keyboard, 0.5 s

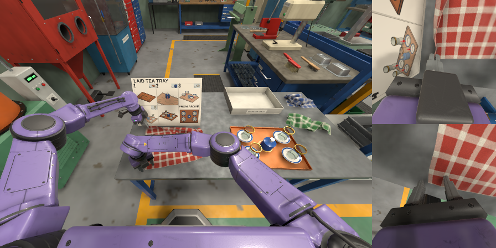R -202 627 246, 1 100 0, 82 0 58, 47. L -250 603 491, 18 98 0, 0 0 -100, 2. Base. Head 0 50. Camera 1452, 0 77 64, 100 0 0

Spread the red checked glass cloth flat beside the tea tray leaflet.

R> d1 f7 L> x2
